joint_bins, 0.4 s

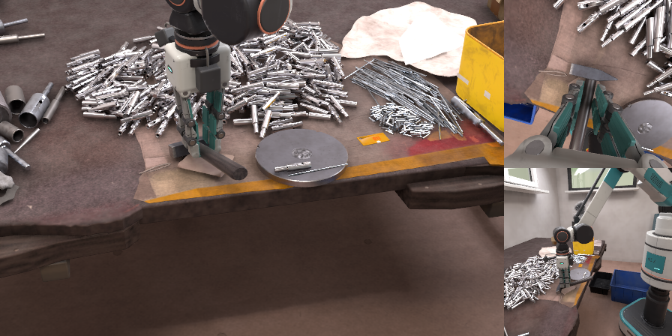R joints 12 60 146 0 89 19, 700 -136 49, 1 0 -100, -52 -86 0, 22. Torso joints 108. Camera 152 578 639, 43 -68 -59, -84 -54 1

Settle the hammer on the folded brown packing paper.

128 102 109 128 128 128 64 128
